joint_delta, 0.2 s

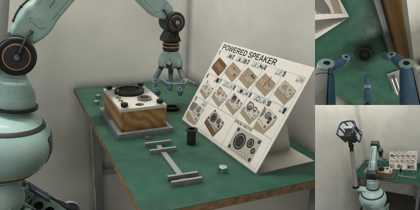R joints -3 25 97 -1 48 -122, 486 27 75, -2 0 -100, -58 81 1, 72, tips 0 -44 146, 38 22 147, -38 22 146. Torso joints 209. Base. Camera -30 -1246 481, 33 89 -32, 94 -34 0

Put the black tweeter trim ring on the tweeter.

R499529501499464506501t500501500i500500500m500500500 B500500500
